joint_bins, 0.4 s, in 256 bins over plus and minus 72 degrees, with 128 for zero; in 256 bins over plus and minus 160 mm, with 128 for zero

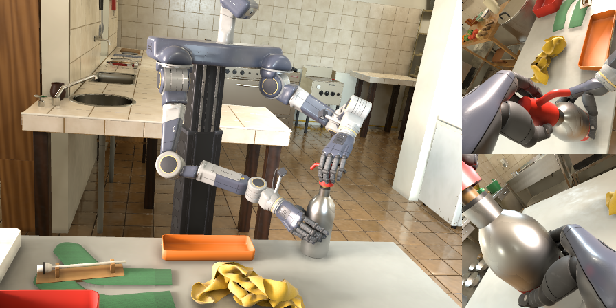R joints 7 28 -67 67 -44 -23 152, 565 140 97, 33 87 -37, 93 -36 0, 89, tips 15 -4 124, 21 104 125, 4 96 126, -12 95 121, -28 95 107. L joints 38 71 -63 78 83 -79 -30, 562 139 264, 0 0 -100, -47 88 1, 37, tips 15 -20 124, 22 -72 125, 4 -72 126, -12 -64 121, -28 -66 110. Torso joints 646. Base. Camera 1572 -754 703, -84 46 -29, 44 89 11

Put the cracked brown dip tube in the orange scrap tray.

134 123 129 133 132 131 118 255 128 119 127 128 130 127 128 135 128 128 135 128 128 134 125 131 136 136 120 134 119 122 59 129 128 129 128 128 128 128 128 128 128 128 128 128 128 128 128 128 128 128
